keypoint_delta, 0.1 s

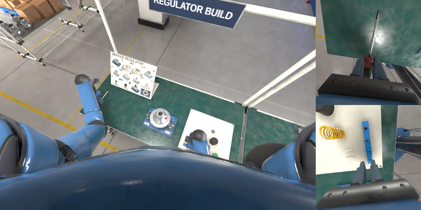R 217 870 139, 0 100 0, -35 0 -94, 17. L -425 777 421, 2 100 -6, 93 -4 -37, 27. Base. Camera 942, 0 89 45, 100 0 0

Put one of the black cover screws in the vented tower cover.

R492518499500500500500500500 L500500500476500510525498490 B500500500
